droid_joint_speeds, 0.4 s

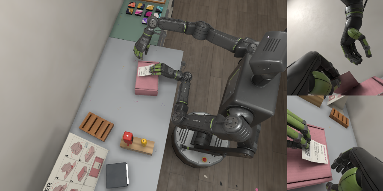R joints 79 20 -62 44 96 -77 -56, 636 -127 995, -1 1 -100, 27 96 0, 32, tips 15 24 124, 21 70 126, 4 71 126, -13 71 122, -27 73 109. L joints 44 -2 -84 81 -59 -93 94, 545 -65 973, 90 16 -41, -40 -13 -91, 0, tips 16 -43 123, 20 -53 125, 4 -54 126, -12 -53 120, -28 -50 110. Torso joints 451. Base. Camera 311 582 2025, 18 -39 -90, -91 -40 -1

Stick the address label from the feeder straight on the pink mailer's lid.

[0.00, 0.00, 0.00, 0.00, 0.00, 0.00, 0.00, 0.67, 0.000, 0.000, 0.000, 0.000, 0.000, 0.000, 0.000, 0.000, 0.000, 0.000, 0.000, 0.000, 0.000, 0.000, 0.000, -0.06, -0.03, -0.06, -0.10, -0.04, -0.02, 0.10, 1.00, 0.000, 0.000, 0.000, 0.000, 0.000, 0.000, 0.000, 0.000, 0.000, 0.000, 0.000, 0.000, 0.000, 0.000, 0.000, 0.000, 0.000, 0.000, 0.000]
